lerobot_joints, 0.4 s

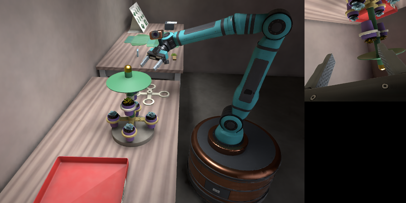R joints 38 -13 123 72 73 -105, 567 -139 259, 70 60 -38, -65 76 1, 78. Base. Camera 779 913 747, -18 -81 -56, -97 22 -1
{"j1.pos": 38.0, "j2.pos": -12.8, "j3.pos": 123.0, "j4.pos": 71.9, "j5.pos": 72.6, "j6.pos": -105.0, "grip.pos": 71, "forward.pos": 0.0, "left.pos": 0.0, "turn_left.pos": 0.0}

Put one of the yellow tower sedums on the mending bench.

{"j1.pos": 28.0, "j2.pos": -4.2, "j3.pos": 115.5, "j4.pos": 69.7, "j5.pos": 80.7, "j6.pos": -109.3, "grip.pos": 71, "forward.pos": 0.0, "left.pos": 0.0, "turn_left.pos": 0.0}
